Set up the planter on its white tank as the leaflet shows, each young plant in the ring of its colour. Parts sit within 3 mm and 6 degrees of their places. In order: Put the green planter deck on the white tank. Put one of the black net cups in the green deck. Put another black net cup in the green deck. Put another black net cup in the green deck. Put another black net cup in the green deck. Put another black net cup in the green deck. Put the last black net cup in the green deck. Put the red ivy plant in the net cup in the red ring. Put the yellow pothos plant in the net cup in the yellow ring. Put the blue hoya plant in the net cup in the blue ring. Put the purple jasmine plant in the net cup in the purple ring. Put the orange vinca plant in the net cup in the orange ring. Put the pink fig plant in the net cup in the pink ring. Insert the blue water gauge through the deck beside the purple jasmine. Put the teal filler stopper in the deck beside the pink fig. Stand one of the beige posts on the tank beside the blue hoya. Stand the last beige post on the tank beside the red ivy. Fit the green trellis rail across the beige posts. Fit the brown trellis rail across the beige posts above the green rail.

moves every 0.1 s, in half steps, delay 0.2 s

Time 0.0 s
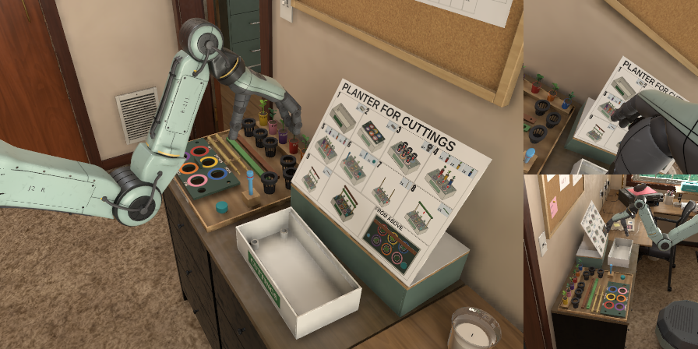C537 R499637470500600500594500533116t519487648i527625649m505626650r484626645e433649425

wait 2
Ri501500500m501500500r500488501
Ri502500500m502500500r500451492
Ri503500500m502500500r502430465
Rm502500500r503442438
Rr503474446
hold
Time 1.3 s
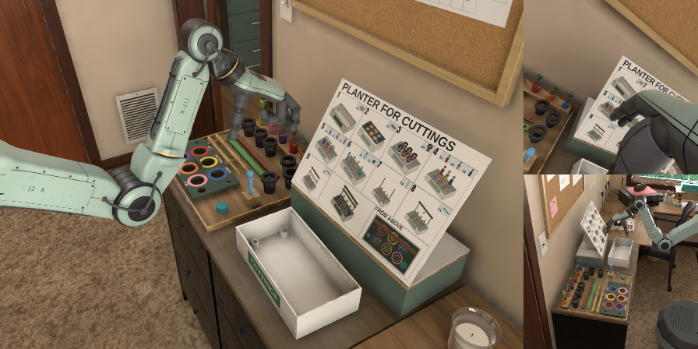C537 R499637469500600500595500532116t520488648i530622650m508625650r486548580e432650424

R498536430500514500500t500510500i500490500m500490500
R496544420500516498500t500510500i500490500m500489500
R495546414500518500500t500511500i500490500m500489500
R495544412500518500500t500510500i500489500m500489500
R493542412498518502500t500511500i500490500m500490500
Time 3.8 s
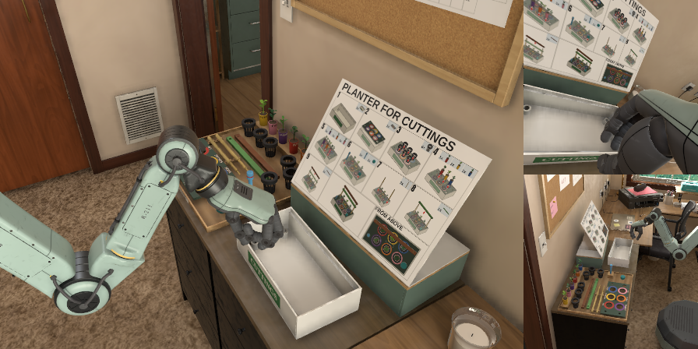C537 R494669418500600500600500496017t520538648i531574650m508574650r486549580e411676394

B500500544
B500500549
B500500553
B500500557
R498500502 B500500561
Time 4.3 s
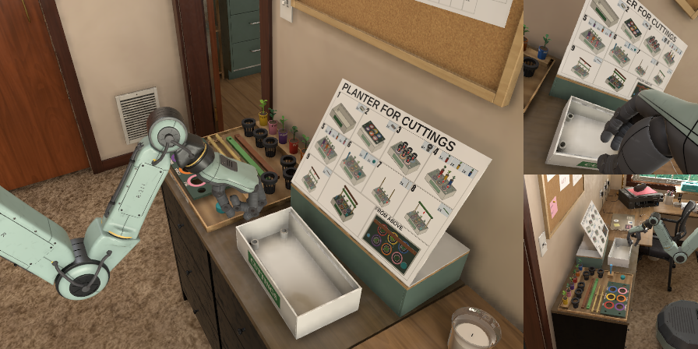C537 R483669442500600500599500514017t520538648i531574650m508574650r486549580e405676404

B500500563
B500500565
B500500567
B500500568
B500500569
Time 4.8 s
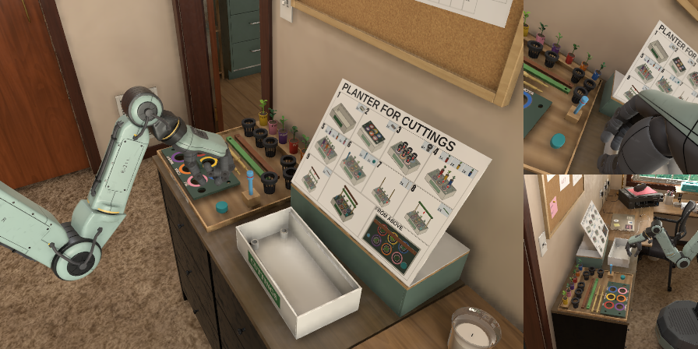C537 R462669472500600500593500537017t520538648i531574650m508574650r486549580e396676416

B500500569
B500500567
B500500566
B500500565
B500500562
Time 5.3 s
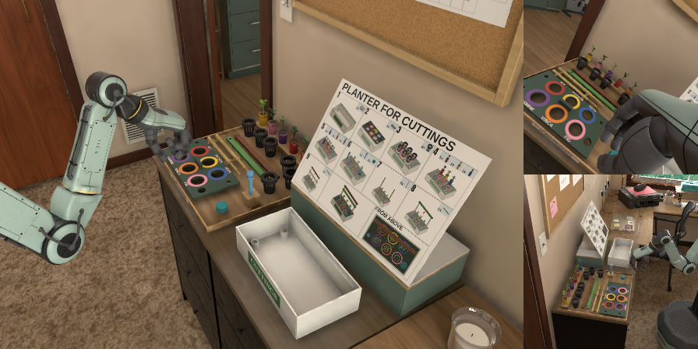C537 R432669497500600500580500560017t520538648i531574650m508574650r486549580e382676426

B500500558
B500500555
R502500500 B500500551
B500500547
B500500542
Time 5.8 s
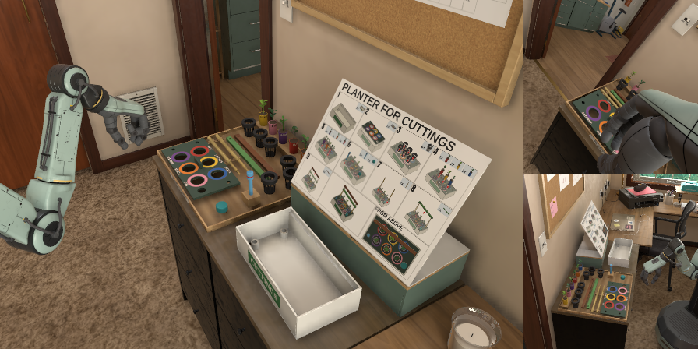C537 R402669511500600500565500576017t520538648i531574650m508574650r486549580e369676431

B500500537
B500500531
B500500525
R502500500 B500500519
B500500513
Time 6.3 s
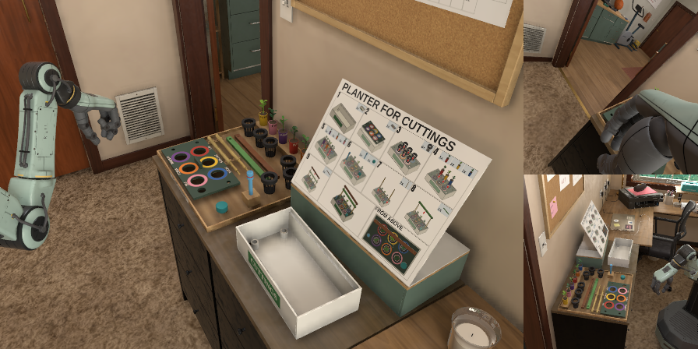C537 R383669517500600500554500584017t520538648i531574650m508574650r486549580e361676433

R502500498 B500500506
B503500502
B512500500
B523500499
B533500499
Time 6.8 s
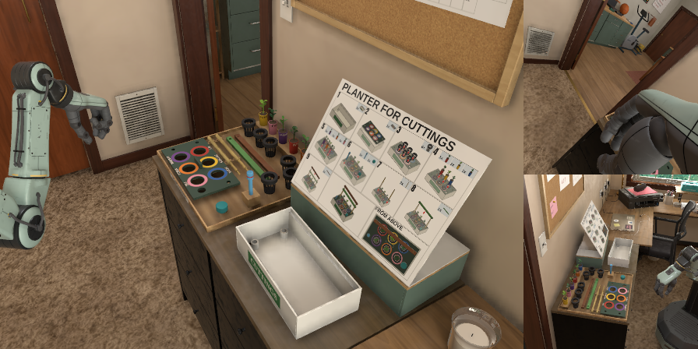C537 R379668519500600501552500586017t520538648i531574650m508574650r486549580e360676435

B542500500
B550500500
R500500502 B555500499
B556500499
B556500500
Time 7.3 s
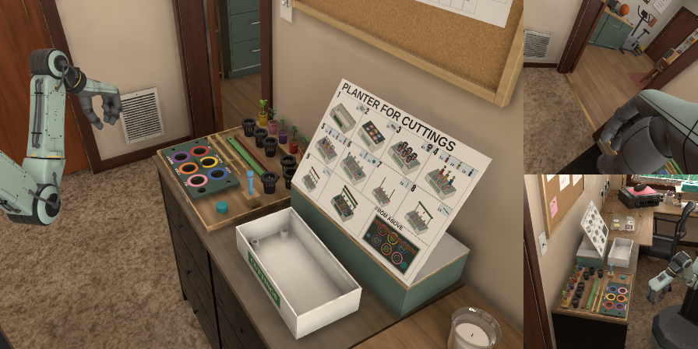C537 R382669543500600500552500585017t520538648i531574650m508574650r486549580e363676459

B554500500
B549500500
B541500500
B532500500
B522500500
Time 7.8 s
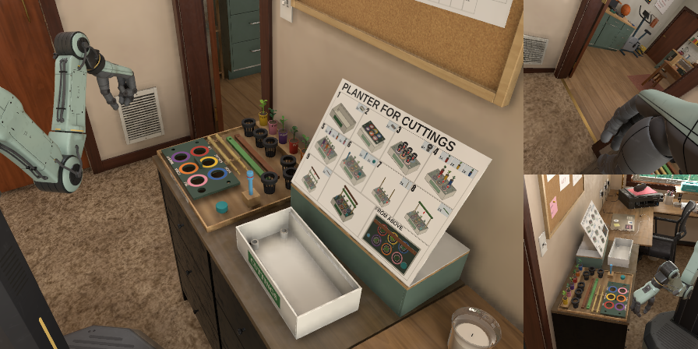C537 R385669571500600500552500585017t520538648i531574650m508574650r486549580e366676487

B511500500
hold
hold
hold
hold
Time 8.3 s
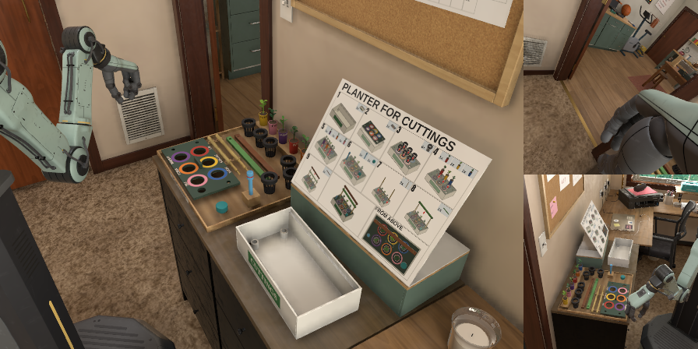C537 R386669577500600500552500585017t520538648i531574650m508574650r486549580e366676493

hold
R500494500e500494500
R500480498e500482500
R500472500e500472500
R500476500e500476498
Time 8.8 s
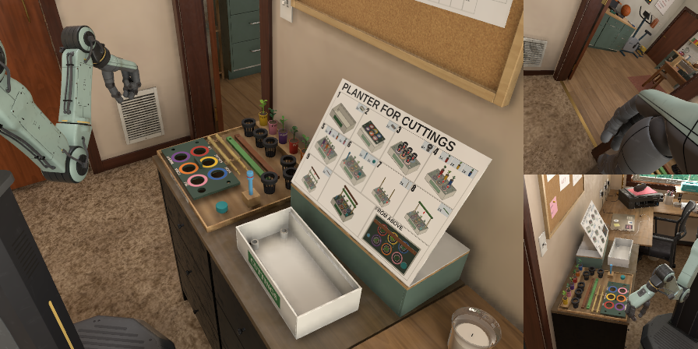C537 R386667577500600500552500585017t520538648i531574650m508574650r486549580e366674493

hold
hold
hold
hold
R515502490500504500500
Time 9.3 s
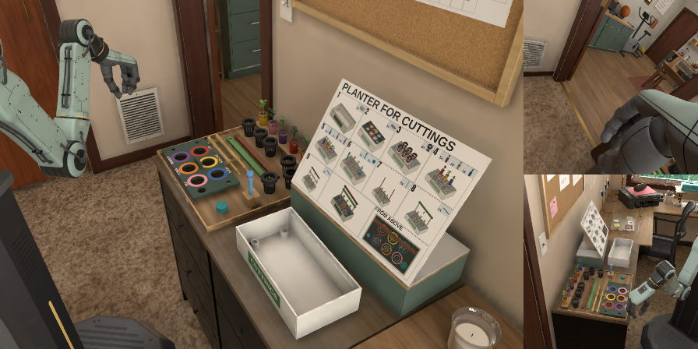C537 R386664577500600500552500585017t520538648i531574650m508574650r486549580e366671493

R533508477500508500500
R555516459500512500500
R571520449500518500500
R580522442500520500500
R584524439500520500500
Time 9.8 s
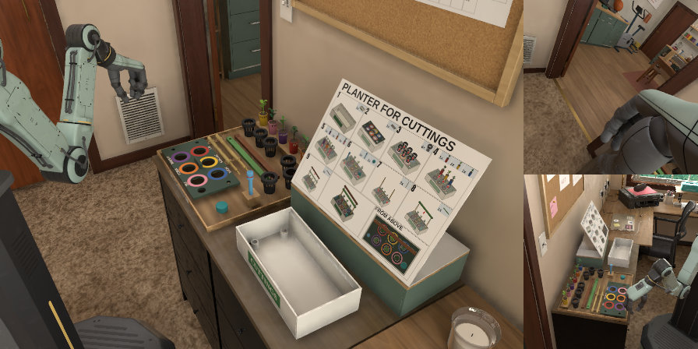C537 R397667569500600500560500580017t520538648i531574650m508574650r486549580e369674486

R586526437498520498500
R586526437498522498500
R586526439500522498500
R584526439500520498500
R584528437498520498500
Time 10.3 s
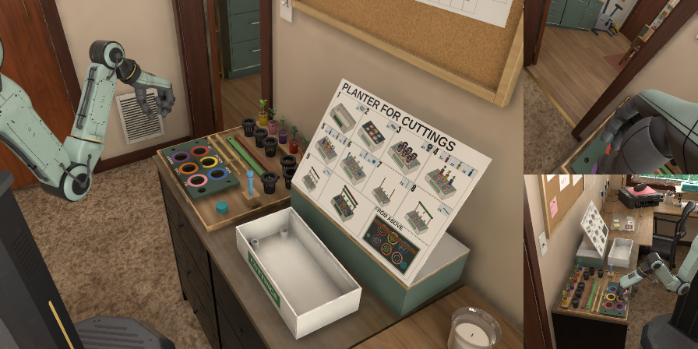C537 R421674552499600501574500567017t520538648i531574650m508574650r486549580e373677474

R582532439498522498500
R577536444500520498500
R568538451500516498500
R548536467498512498500
R526530482
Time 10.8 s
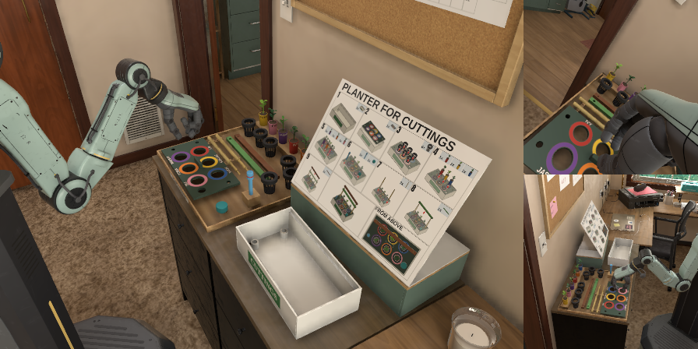C537 R443683536499600500585501552017t520538648i531574650m508574650r486549580e375679466

R509518495500502498500
hold
hold
R500500500
R500504500
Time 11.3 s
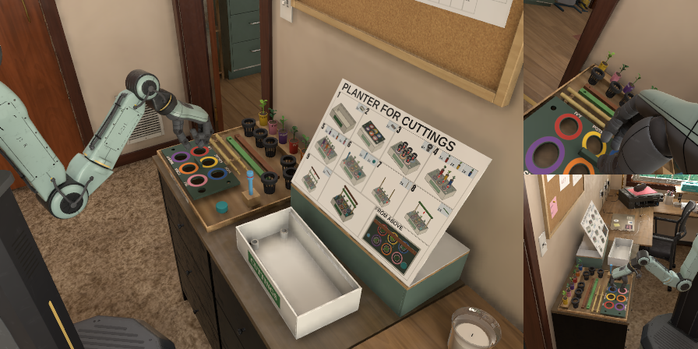C537 R446687534500600500587500550017t520538648i531574650m508574650r486549580e374679464

R500518502500502498500
R503536504
R503556506500502500500
R505564507500502500500
R503556504
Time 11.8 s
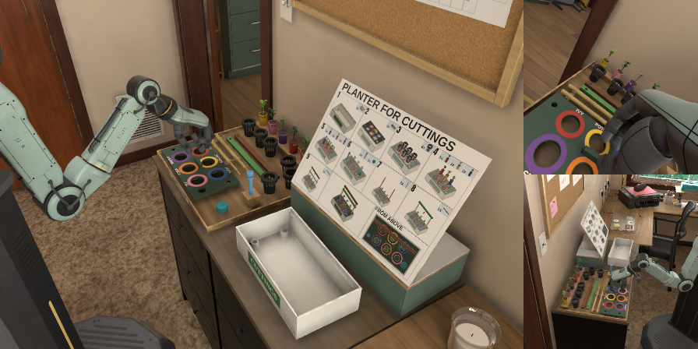C537 R447695535500600500587500549017t520538648i531574650m508574650r486549580e371680462

R500538500t500501500i500499500m500499500
R500518500t500504500i500495500m500495500
R500508500
Rt500504500i500495500m500495500
Rt500504500i500495500m500501500
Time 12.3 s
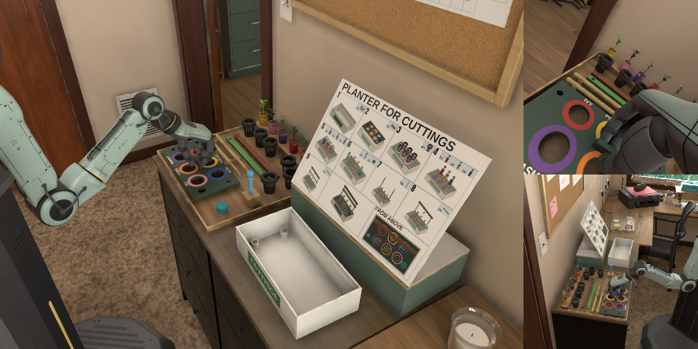C537 R447704536500600500587500548011t520541648i531571650m508570650r486549580e369680459

Ri499500500
Rt500505498i499497498m500496498r500500499
R498498500t501512495i498493497m500492497r500500496
R500488500t502518493i498489496m499489496
R502476498r500500496
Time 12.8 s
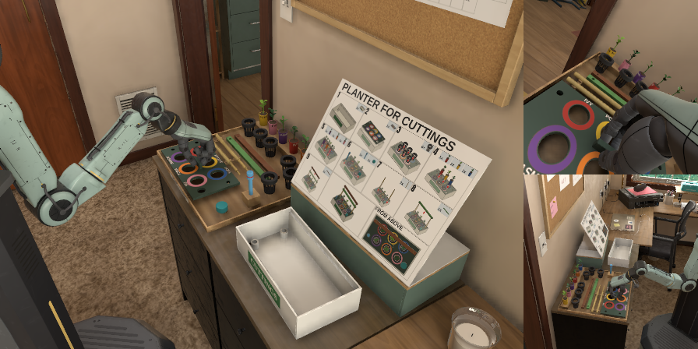C537 R447704535500600500588500548006t520544648i531569650m508569649r486549578e369680459

R504468483498502498500r500500497
R507464465r500500497
R515466437496502499500m500492496r500501497
R522468416496504501500r500501497
R524472405496504501500
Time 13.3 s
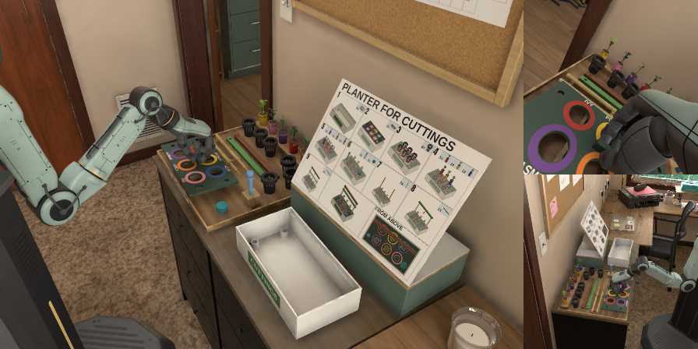C537 R449696527501600498588500547005t520544648i530568650m508568649r486549573e369680458

R528474401r500501497
R532474402496500499500
R536474404494498501500
R540474405496498501500r500501498
R542474405496498499500
